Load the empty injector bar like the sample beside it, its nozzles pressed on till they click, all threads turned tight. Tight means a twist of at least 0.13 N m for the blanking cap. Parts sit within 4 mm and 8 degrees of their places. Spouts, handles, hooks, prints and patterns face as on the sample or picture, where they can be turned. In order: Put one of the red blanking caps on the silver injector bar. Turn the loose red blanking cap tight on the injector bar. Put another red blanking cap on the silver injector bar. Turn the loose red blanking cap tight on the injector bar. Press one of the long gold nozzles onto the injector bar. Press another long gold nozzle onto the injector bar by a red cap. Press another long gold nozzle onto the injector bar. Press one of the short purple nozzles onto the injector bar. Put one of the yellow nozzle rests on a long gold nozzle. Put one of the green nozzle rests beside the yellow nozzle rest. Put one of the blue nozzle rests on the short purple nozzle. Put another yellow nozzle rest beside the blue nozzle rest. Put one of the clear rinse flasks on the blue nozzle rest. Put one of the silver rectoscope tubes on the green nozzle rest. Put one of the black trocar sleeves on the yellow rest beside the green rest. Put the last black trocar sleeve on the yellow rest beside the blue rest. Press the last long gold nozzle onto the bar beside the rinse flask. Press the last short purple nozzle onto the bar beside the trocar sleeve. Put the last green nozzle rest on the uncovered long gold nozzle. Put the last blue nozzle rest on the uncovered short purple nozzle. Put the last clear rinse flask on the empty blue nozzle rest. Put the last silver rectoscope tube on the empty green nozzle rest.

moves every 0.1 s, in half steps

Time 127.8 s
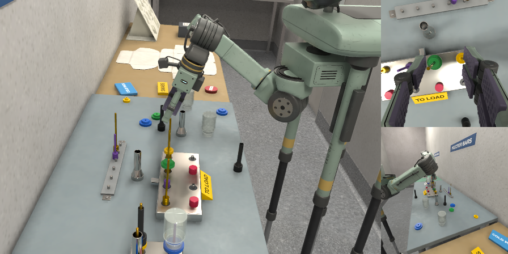C528 R494625507466594505516500599050e521591590

R468474594500522500509e531504562
R466492601500524500500e532512566
R468498601500524500500e535514564
R468500601501524502500e534514559
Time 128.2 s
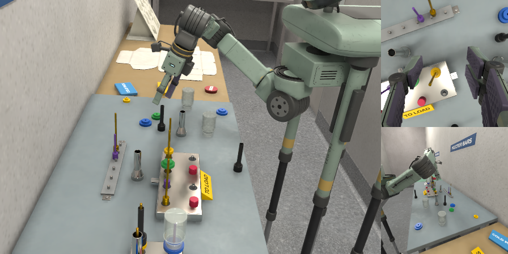C528 R487623529467594511533501594059e528593604

R468500601503524500500e535514554
R468502601502526499500e537512550
R467502602500526500500e536512545
R465500604500526500500e535514544
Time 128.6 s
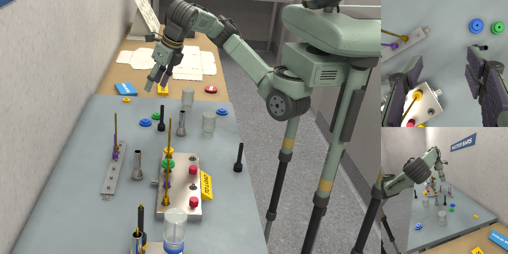C528 R480623551470594517550501586059e536596615

R468500601501526502500e533512538
R468504601503526500500e532512533
R469512598503524500500e530514530
R472536589500524500500e526524531
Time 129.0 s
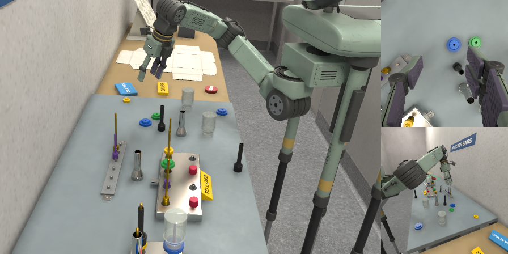C528 R474625572474594523565500576059e543599623

R476558575500524500500e529514528
R484582549501520502500e527502520
R492598526501520502500e515516516
R499602508500518500500e497534512
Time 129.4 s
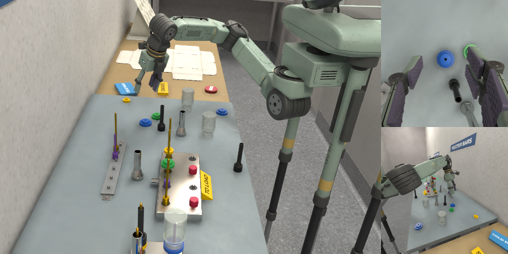C528 R471641581477594526575500566059e548603628

R500600503500516500500e490540510
R500590500500512500500e488538507
R500574497500508500500e492530506
R502558499500506500500
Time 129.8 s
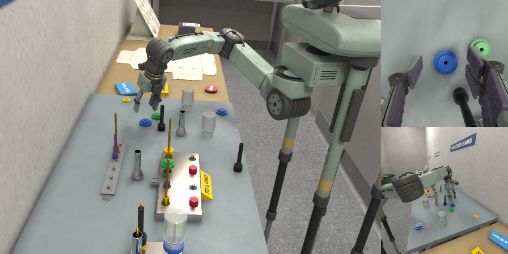C528 R471661582480594528582500558059e546611629

R502540499500504500500
R500520500
hold
R500500500
hold
R500502500
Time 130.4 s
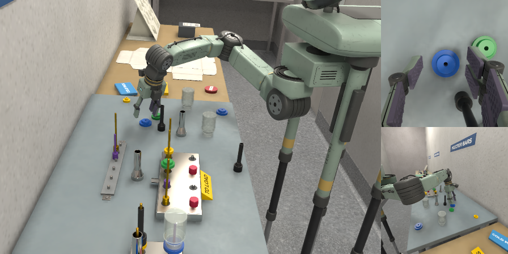C528 R471665582480594529582500557059e545613630

R501518502501500502500
R502534503
R501536502
R502528499
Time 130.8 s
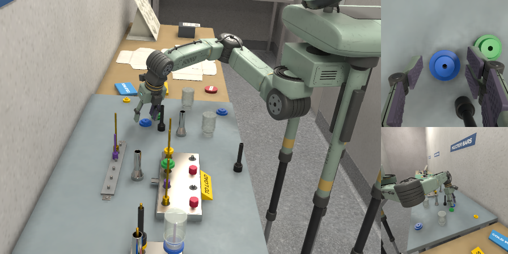C528 R471671582480594529582500557059e545616631

R502514499
hold
hold
hold
R500500500500502500460
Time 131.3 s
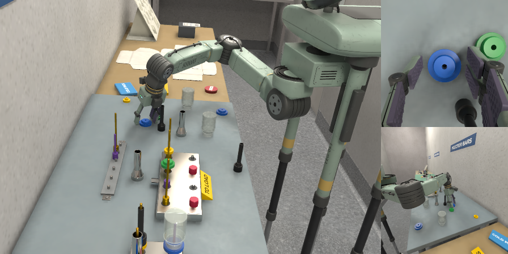C528 R471673582480593529582500557059e545617631

R500500500500502500460
R500500500500500500460
R500500500500500500460
R498502501500500500460
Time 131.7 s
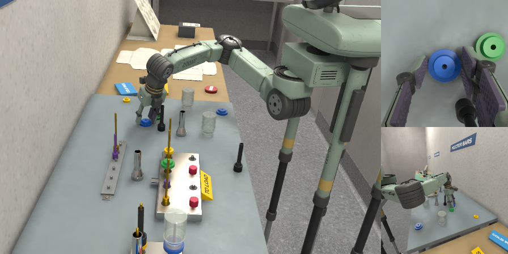C528 R471673582480593529583500556046e545617631

R498502501500500500490
R500502500500500500490
R500502500500500500490
hold
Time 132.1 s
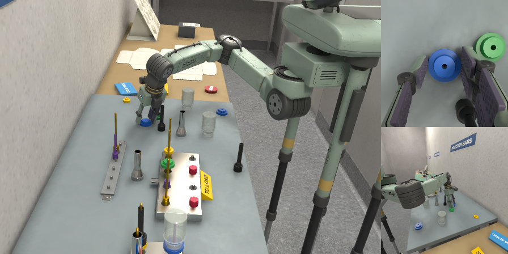C528 R471673582480593529583500556045e545617631

hold
hold
hold
R500478500500498500500
R500452500500496500500e508470497
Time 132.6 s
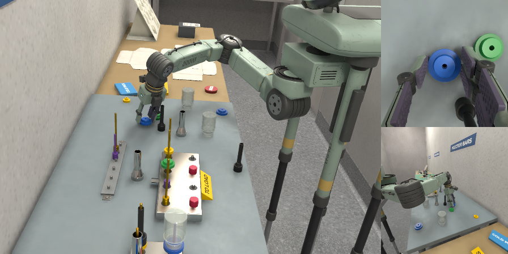C528 R471670582480594529582500557045e545617631

R500424500500490500500
R499408498500486500500
R498398491500482500500
R497400480500480500500e501456484
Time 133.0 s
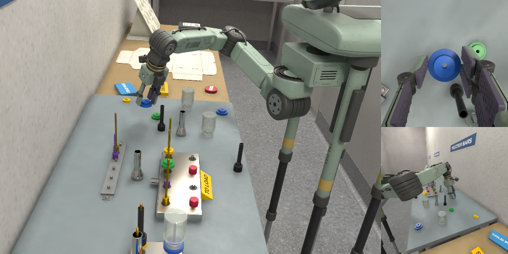C528 R471650581476594526575501566045e547608630

R497414452500478500500e487454472
R495434426500476500500
R492460406500474500500
R492484396500474500500e450486453
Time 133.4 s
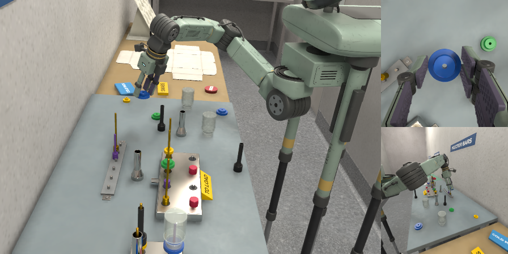C528 R470638564472594522562500578045e541601622

R492498393500472500500e451488452
R493500390500470500500e449492448
R497500392500472500500e452496449
R502502393498472501500e455498446
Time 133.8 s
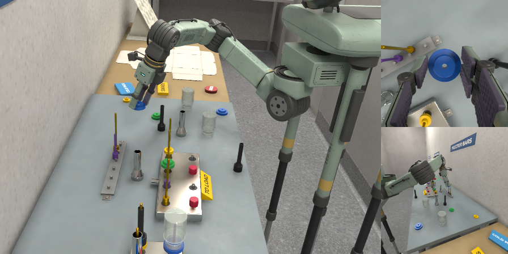C528 R469637541468594516544500590045e531599611

R510500390498470501500e458496444
R516500395498470501500e462496446
R526500398500472500500e466496445
R535500396500472500500e468496444
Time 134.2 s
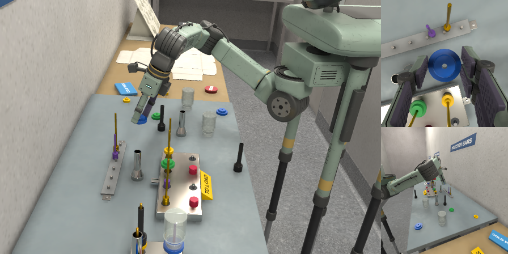C528 R472638521466593510527500596045e522598599

R540500400500474500500e472494443
R544500402497476500500e474492439
R544502405497480500500e476494438
R544502405499480498500e478494434
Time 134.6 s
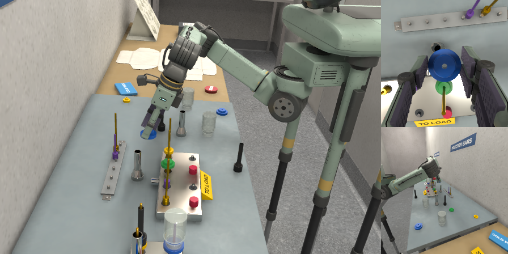C528 R482638497465593503508500600045e516596586

R539506418500484500500e482496439
R531510432500488500500e486498448
R521516452498492501500
R512520473
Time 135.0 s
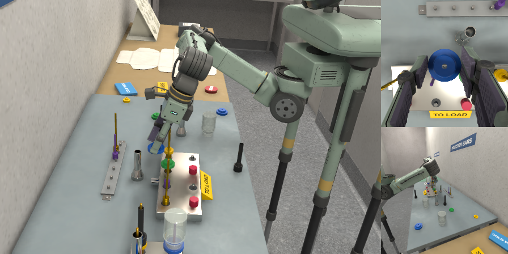C528 R488640484464593500500500600044e513596574

R506512488499498498500
hold
R500500500
hold
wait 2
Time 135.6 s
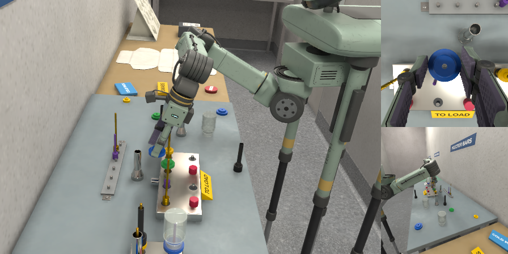C528 R489642483465594499499500600044e512597573

R511502494
R523502488
R531504484e491510482
R532504486e484524479
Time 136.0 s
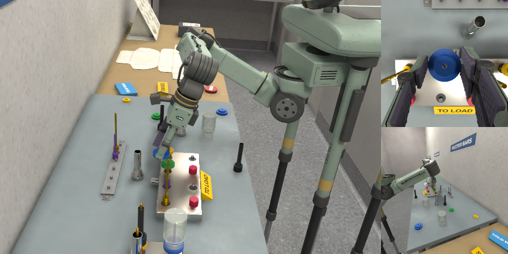C528 R493642481465594499499500600044e512597571

R524504489e488520481
R517502492
R509504496
R503506498
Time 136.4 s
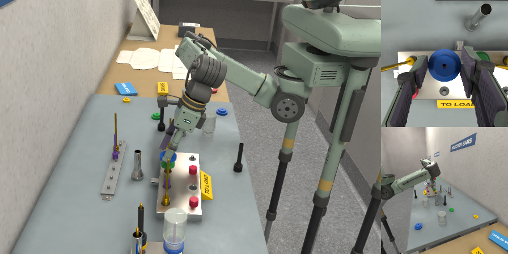C528 R496643480465594499499500600044e510600569

R500510500
R500512500
hold
hold
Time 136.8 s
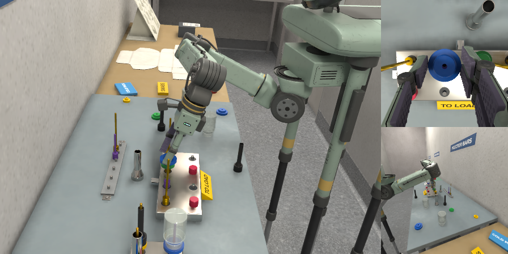C528 R497645479465594499499500600044e510601569

hold
R500522500
R500546500
R499560498
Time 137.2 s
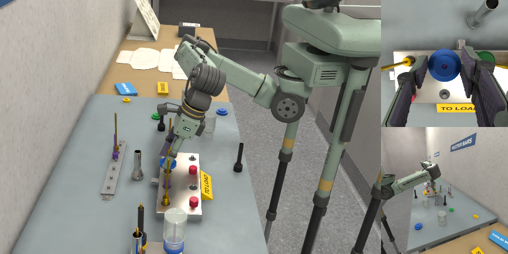C528 R496649479465594499499500600044e509603569

R500560500e492522503
R500552500
R500536500
R500518500
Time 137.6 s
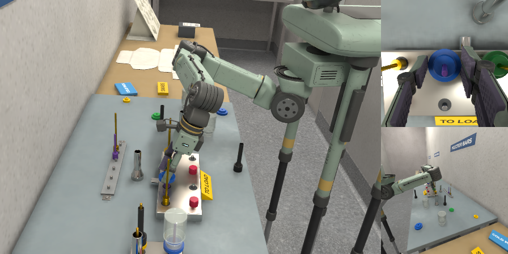C528 R496660479465594499499500600044e507608569

hold
R500500500
hold
R500500500500498500511
hold
